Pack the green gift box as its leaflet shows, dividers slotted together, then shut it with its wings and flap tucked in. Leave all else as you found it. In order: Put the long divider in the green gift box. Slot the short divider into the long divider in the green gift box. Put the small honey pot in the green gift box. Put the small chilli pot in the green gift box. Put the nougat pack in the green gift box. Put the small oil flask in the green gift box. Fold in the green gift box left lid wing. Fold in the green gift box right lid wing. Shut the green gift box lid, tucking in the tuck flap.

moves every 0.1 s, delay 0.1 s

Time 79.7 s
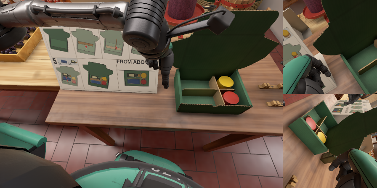C559 R625580325500593537400497507036t515511625i515581626m506544574r490540566l479539560e624540231 L516575309516597481488483402036t515488624i515419625m506457574r490460566l478461559e422533314 E517551

hold
hold
R500500499500500500500
hold
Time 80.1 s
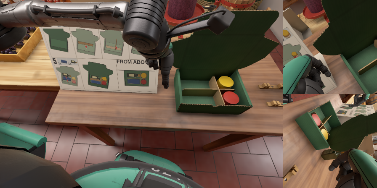C559 R629579326500591540400500501036t515511625i515581626m506544574r490540566l479539560e623540234 L516575309516597481487483402036t515488624i515419625m506457574r490460566l478461559e422533314 E517551

hold
hold
B500496506
B499490516
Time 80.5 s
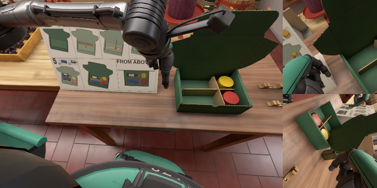C559 R629579326500591540400500501036t515511625i515581626m506544574r490540566l479539560e623540234 L516575309516597481487483402036t515488624i515419625m506457574r490460566l478461559e422533314 E517551

B498483528
R502500499 B498477538
B498471548
B497465557
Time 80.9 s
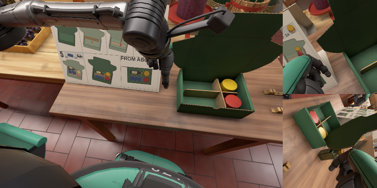C559 R629579326500591541400500501036t515511625i515581626m506544574r490540566l479539560e622540233 L516575309516597481487483402036t515488624i515419625m506457574r490460566l478461559e423533316 E517551

B497460565
B498457571
B498454575
B497452578
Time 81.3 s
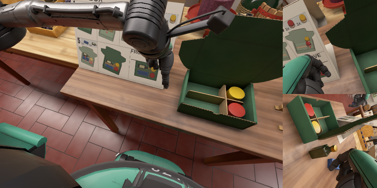C559 R629579326500591541400500501036t515511625i515581626m506544574r490540566l479539560e621540232 L516575309516597481487483402036t515488624i515419625m506457574r490460566l478461559e423533317 E517551

B497452579
B498453578
B498455575
B498457570
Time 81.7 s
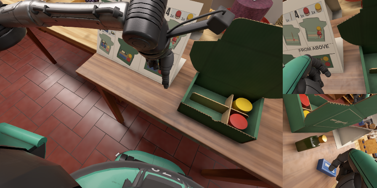C559 R629579326500591541400500501036t515511625i515581626m506544574r490540566l479539560e621540232 L516575309516597481487483402036t515488624i515419625m506457574r490460566l478461559e423533317 E517551

B497461564
B497466557
B498471547
B498477537
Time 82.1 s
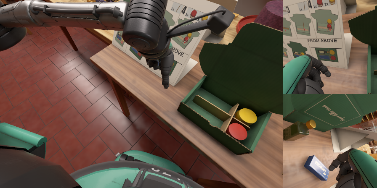C559 R629579326500591541400500501036t515511625i515581626m506544574r490540566l479539560e621540233 L516575309516597481487483402036t515488624i515419625m506457574r490460566l478461559e422533316 E517551

B498484526
B499491515
hold
hold
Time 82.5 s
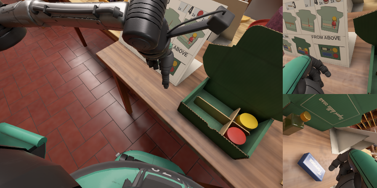C559 R629579326500591540400500501036t515511625i515581626m506544574r490540566l479539560e622540234 L516575309516597481487483402036t515488624i515419625m506457574r490460566l478461559e422533314 E517551

hold
hold
hold
R492505508t500497500i500504500
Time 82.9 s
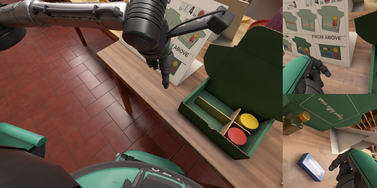C559 R629579326500591540400500501036t515511625i515581626m506544574r490540566l479539560e623540234 L516575309516597481487483402036t515488624i515419625m506457574r490460566l478461559e422533314 E517551

R482511518
R476515525500499500500
R474517527
R475520526501499500500
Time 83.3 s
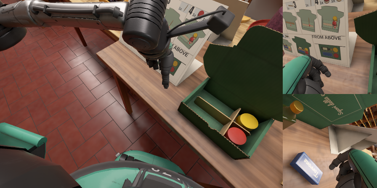C559 R621584334500592540400500500041t515509625i515585626m506544574r490540566l479539560e621542239 L516575309516597481488483402036t515488624i515419625m506457574r490460566l478461559e422533314 E517551

R477522523
R482524519
R485524515
R489523512
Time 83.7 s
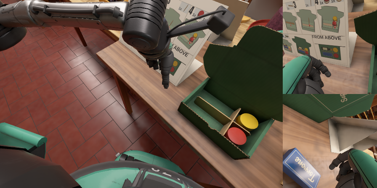C559 R613595344499591541400500499041t515509625i515585626m506544574r490540566l479539560e615546248 L516575309516597481487483402036t515488624i515419625m506457574r490460566l478461559e422533314 E517551

R492521509
R496513504
hold
R500499500
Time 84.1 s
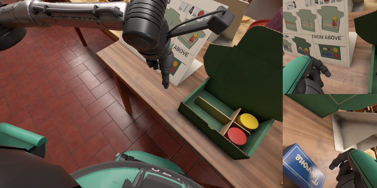C559 R610602347499591541400500499041t515509625i515585626m506544574r490540566l479539560e612550252 L516575309516597481487483402036t515488624i515419625m506457574r490460566l478461559e422533314 E517551

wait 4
R500499500
hold
hold
hold
R500507499t500501500i500499500e500499501
R501514498t500507500i500494500m500500499l500500499
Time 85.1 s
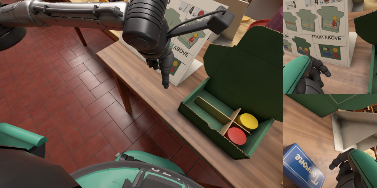C559 R610602347499591541400500499041t515509625i515585626m506544574r490540566l479539560e612550252 L516575309516597481487483402036t515488624i515419625m506457574r490460566l478461559e422533314 E517551

R501515498t500501500i500499500m500500501l500501500
R500513499t500504500i500495500m500499500
R500507500t500498500i500501500m500500501l500500501
hold
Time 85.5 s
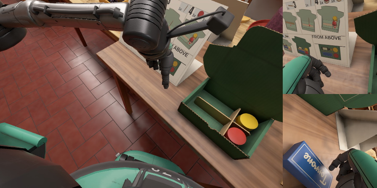C559 R610608347499591541400500499035t515512625i515582626m506544574r490540566l479540559e611551253 L516575309516597481487483402036t515488624i515419625m506457574r490460566l478461559e422533314 E517551

hold
hold
R500501500t500502500i500498500 L492492510
R500502500t500504500i500496500 L482485521
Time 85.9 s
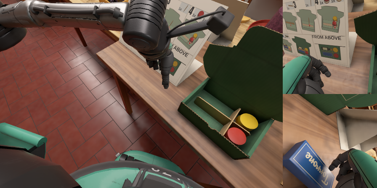C559 R610608347499591541400500499037t515511625i515582626m506544575r490540566l479539560e611551253 L516575309516597481487483402036t515488624i515419625m506457574r490460566l478461559e422533314 E517551

Rt500504500i500496500 L473486530501501500500
Rt500504500i500495500 L468490536504502500500
Rt500504500i500495500 L466493539508504501500
Rt500504500i500495500 L466495540512507502500
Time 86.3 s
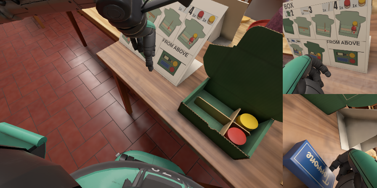C559 R610609347500591541400500499030t515515625i515577626m506544575r490540566l479539560e611551253 L504570323515598484485487402036t515488624i515419625m506457574r490460566l478461559e410531308 E517551

Rt500499500i500494500 L466497539512507502500
Rt500506499i500493499m500500499l500500499 L466498539511506501500
R500499500t501521496i502480495m500500497r500501498l500500497 L466498540511506501500
R500497500t503535490i504469489r500500497l501500497 L465499540510505501500
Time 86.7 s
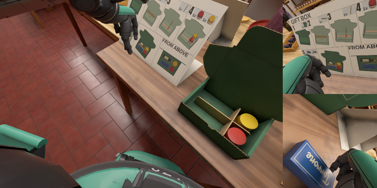C559 R610609347499591541400500499027t515516625i515573626m506544574r490540566l478539559e610551253 L489569341512599499475502403036t515488624i515419625m506457574r490460566l478461559e396531297 E517551

R500493500t504538488i505466487m500500497r500500497 L465499539509505501500
R500487499t503539487i505465486m500500497r500500497l501501497 L465499539508505501500
R500477499m500500497r500500497 L465499540508504501500
R503468497i505464486m500500497r500500497l500500498 L466499539509504501500
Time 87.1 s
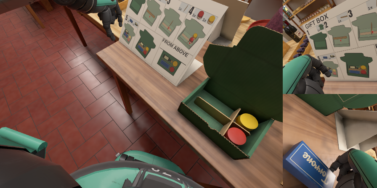C559 R610605346500591541400500499025t515518624i518572626m506544570r490540562l479540555e611551252 L474568359511599511467514406036t515488624i515419625m506457574r490460566l478461559e388531288 E517551

R510467489t505538487m500500497r500500497l500500498 L467499537508504501500
R517472480 L470499534507504501500
R522479474t508538487m500500497r500501498l500501498 L477500526506503500500
R524484473e514490478 L485499517505502500500
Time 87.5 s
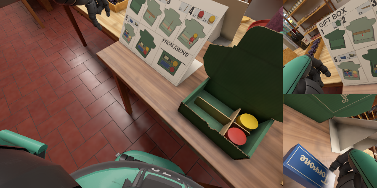C559 R615592341500591541400500499025t513518624i516572625m506544566r490540558l479540553e616546247 L461568375510597521461523411036t515488624i515419625m506457574r490460566l478461559e386531284 E517551

R525487472 L492499508
R524486474m500501498r499501499l500501499
R519488478 L500499500
R514492484499500500500
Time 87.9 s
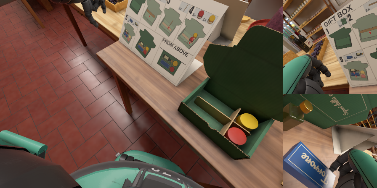C559 R625586329500591542400500499025t515518625i516572625m506545563r490541557l478541552e621543237 L458568379511597523460526412036t515488624i515419625m506457574r490460566l478461559e385531283 E517551

R508496491r500501499
hold
hold
hold
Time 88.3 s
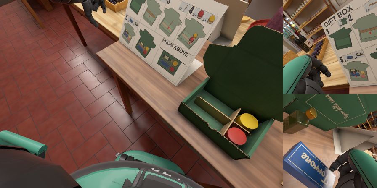C559 R628585326500591541400500499025t515518625i516572625m506545563r490542556l478542551e622542234 L458568379511597524460526412036t515488624i515419625m506457574r490460566l478461559e385531283 E517551

B497500498
B486500491
B472500481
B459500471
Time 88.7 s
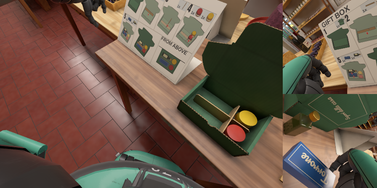C560 R628586326499592540400500499025t515518625i516572625m506545563r490542556l478542551e622542235 L458569378510597523460525412036t515488624i515419625m506457574r490460566l478461559e385531282 E517552

B450500464
B443500460
B441501458
B442501459
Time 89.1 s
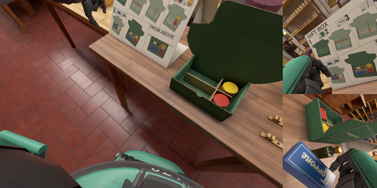C559 R628585326500591541400500499025t515518625i516572625m506545563r490542556l478542551e623542240 L458568379510597524460526412036t515488624i515419625m506457574r490460566l478461559e385531285 E517551

B448501463
B457500469
B469500477
B483500488
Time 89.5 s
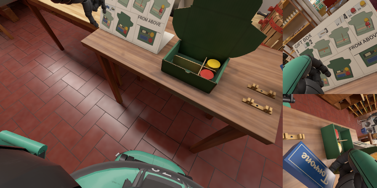C559 R628584326500591541400500499025t516518625i516572625m506545563r490542556l478542551e623542238 L458567379511596524460526412036t515488624i515419625m506457574r490460566l478461559e385532285 E517551

hold
hold
hold
hold
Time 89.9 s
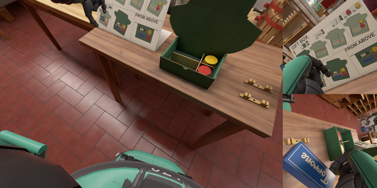C559 R628585326500591541400500499025t516518625i516572625m506545563r490542556l478542551e622542233 L458568378510597523460526412036t515488624i515419625m506457574r490460566l478461559e385531283 E517552

hold
hold
hold
hold
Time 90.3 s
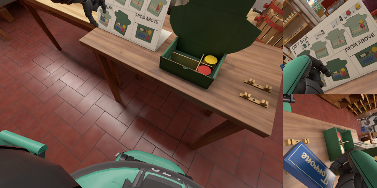C559 R628585326500591541400500499025t516518625i516572625m506545563r490542556l478542551e622542234 L458568379511597524460526412036t515488624i515419625m506457574r490460566l478461559e385531284 E517551

E490494
E465479
E434460
E411446
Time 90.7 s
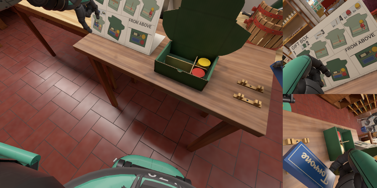C557 R621586335497591541400500492025t516518625i516572625m506545563r490542556l478542551e622543243 L447569374509597524467526409036t515488624i515419625m506457574r490460566l478461559e382532274 E513549

E408444
E427456
hold
hold
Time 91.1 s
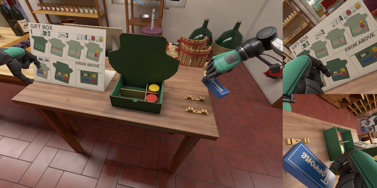C545 R577590367483591537410500457025t516518625i516572625m506545563r490542556l478542551e610547281 L400573343500597526501526403036t515488624i515419625m506457574r490460566l478461559e374536226 E492536

hold
hold
hold
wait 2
R492494491501507499500
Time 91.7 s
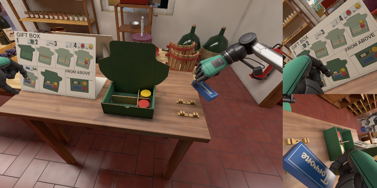C543 R571590369481591536411500454025t516518625i516572625m506545563r490542556l478542551e608547285 L396573339499597526505526403036t515488624i515419625m506457574r490460566l478461559e374537221 E490535

R484489483502515498500
R480486477502518498500
R479485477502518499500
R478486479502519499500
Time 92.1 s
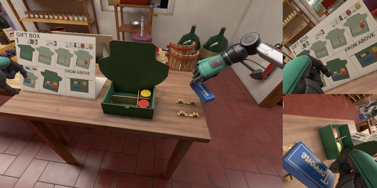C543 R566587364490591541405503470025t516518625i516572625m506545563r490542556l478542551e615545276 L396573339499597526505526403036t515488624i515419625m506457574r490460566l478461559e374537221 E490535

R478488480502519499500
R478488482503518499500
R478488483503518499500
R477488484502519499500
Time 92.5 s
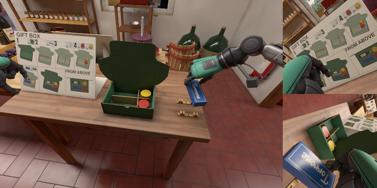C543 R557582356504589545400506498025t516518625i516572625m506545563r490542556l478542551e622541267 L396573339499597526505526403036t515488624i515419625m506457574r490460566l478461559e374537221 E490535

R475488485502519499500
R472488488502518499500
R469489490502518499500
R467492495502519499500
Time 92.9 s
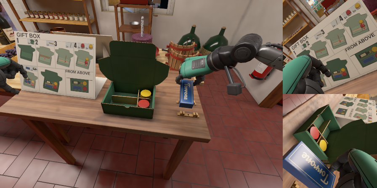C543 R547577350519587545403508525025t516518625i516572625m506545563r490542556l478542551e622540267 L396573339499597526505526403036t515488624i515419625m506457574r490460566l478461559e374537221 E490535

R465494499503519499500e477508534
R464496501503519498500e470508539
R465496502503519498500
R470498502502519499500
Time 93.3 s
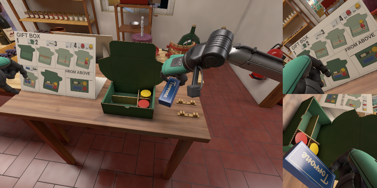C543 R533574349533585541414508551025t516518625i516572625m506545563r490542556l478542551e612544281 L396573339499597526505526403036t515488624i515419625m506457574r490460566l478461559e374537221 E490535

R475499502502519499500
R476501502502519498500
R475501502503518498500
R474501502503518498500
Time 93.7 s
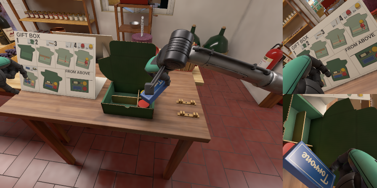C543 R521574349545583532432508573025t516518625i516572625m506545563r490542556l478542551e596547294 L396573339499597526505526403036t515488624i515419625m506457574r490460566l478461559e374537221 E490535

R473502502502518498500
R473502503502519498500
R472502503503519498500t503538487r500501499
R472502503503518498500e452497511
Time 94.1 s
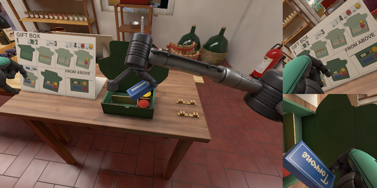C543 R510575350555581521456507589025t516518625i516572625m506545563r490542556l478542551e577548303 L396573339499597526505526403036t515488624i515419625m506457574r490460566l478461559e374537221 E490535

R472502503502518499500e453496507
R474502504502518499500e454492504
R475503503502518498500e457482502
R479505503503517498500e461474501
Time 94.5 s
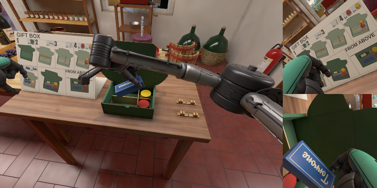C543 R499576351561579507482504598025t516518625i516572625m506545563r490543556l478542551e556547307 L396573339499597526505526403036t515488624i515419625m506457574r490460566l478461559e374537221 E490535

R482507503503516499500e464476498
R485514502502513499500e468485495
R487519502502510500500e472497494
R492514501501506500500e483503496
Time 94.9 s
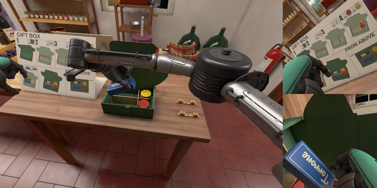C543 R491580352564577495506501600025t516518625i516572625m506545563r490543556l478542551e540538306 L396573339499597526505526404036t515488624i515419625m506457574r490460566l478461559e374537221 E490535

Re495502499
R500500500
Rt502538487
R501499499501500501500
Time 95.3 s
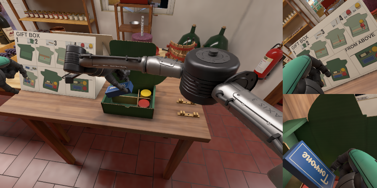C543 R489584352564577492512500599025t516518625i516572625m506545563r490543556l478542551e536538304 L396573339499597526505526403036t515488624i515419625m506457574r490460566l478461559e374537221 E490535

hold
R500504500500500500500
R499513499499501499500
R499523499
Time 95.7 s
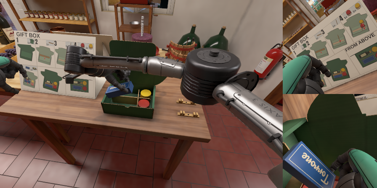C543 R489584352563577493512500599025t515518624i516572625m506545563r490543556l478542551e536538305 L396573339499597526505526404036t515488624i515419625m506457574r490460566l478461559e374537221 E490535

R500530499500500499500
R501530499
R500524499
R500519500
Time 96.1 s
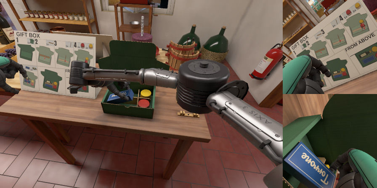C543 R489596352565576492513500599025t515518624i516572625m506545563r490543556l478542551e534545303 L396573339499597526505526403036t515488624i515419625m506457574r490460566l478461559e374537221 E490535

R500515500
R500510500
hold
hold
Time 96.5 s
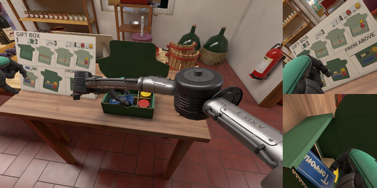C543 R489603352564576492513500599025t515518624i516572625m506545563r490543556l478542551e533548302 L396573339499597526505526403036t515488624i515419625m506457574r490460566l478461559e374537221 E490535

hold
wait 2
R501499499
hold
hold
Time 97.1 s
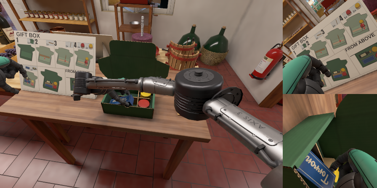C543 R489603352564576492512500599025t515518624i516572625m506545563r490543556l478542551e533548303 L396573339499597526505526403036t515488624i515419625m506457574r490460566l478461559e374537221 E490535

hold
Rt501520496i502481495
R500498499t501500500i500499500
Rt500499500i500501500
R500496500t500499500i500501500
R500488500t499499500i500501500e500491501
R500477500t499498500i500502500e505485502
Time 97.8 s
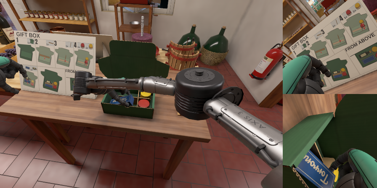C543 R489603352564576492513500599029t515516625i516575626m506545563r490543556l478542551e534548303 L396573339499597526505526403036t515488624i515419625m506457574r490460566l478461559e374537221 E490535

R500465499499495502500t500494500i500507500m500499504r500498504l501498502e512481506
R501458498497490504500t500496500i500505500m500499506l501497503e522478509
R502450499497487505500t500498500m500500506r500498507l500498505e526474509
R502448500496485506500t500501500m500500506e526474507
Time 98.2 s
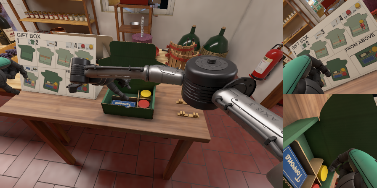C543 R489589352562578495505502600036t515511625i515580626m506544567r490541559l479540553e539540305 L396574339499597526505526403036t515488624i515419625m506457574r490460566l478461559e374537221 E490535

R502446501496484506500m500500505r500500504l501500503e528467503
R504446503496484506500r500500502l501500502e526466501
R508448507495484506500m500500502r500500502e527472499
R511452512495484506500r500500502l500500502e528480498
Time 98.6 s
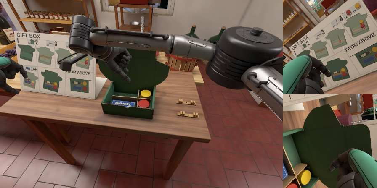C543 R489566353555583505481506598035t515512625i515581626m506544573r490540564l479539557e551527307 L396573339499597526505526404036t515488624i515419625m506457574r490460566l478461559e374537221 E490535

R516454520496485507500e528484497
R521458525496485507500e526489497
R524462529496484506500e525492496
R526468532496483506500e521499497
